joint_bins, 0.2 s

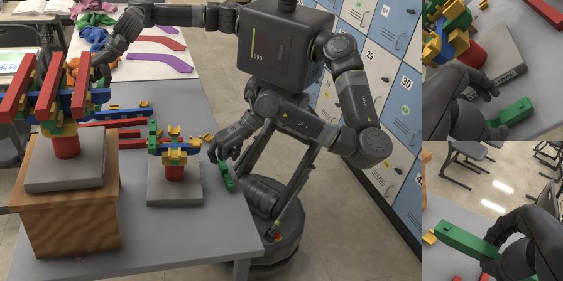R joints 93 51 -78 98 54 -86 90, 591 -285 1007, 16 18 -97, 75 -66 0, 15, tips 15 31 124, 24 61 125, 6 61 126, -10 43 56, -22 42 51. L joints 53 44 -58 125 46 -75 33, 418 94 865, 0 0 -100, -80 59 0, 43, tips 15 -18 124, 24 -76 125, 6 -76 125, -10 -40 66, -22 -39 59. Torso joints 261. Base. Camera 1124 593 1571, -63 -50 -60, -65 76 5

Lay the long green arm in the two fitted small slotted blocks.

136 112 125 141 130 107 151 1 128 128 128 128 128 128 128 128 128 128 128 128 128 128 128 130 128 129 129 129 126 128 113 128 128 128 128 128 128 128 128 128 128 128 128 128 128 128 125 128 128 128
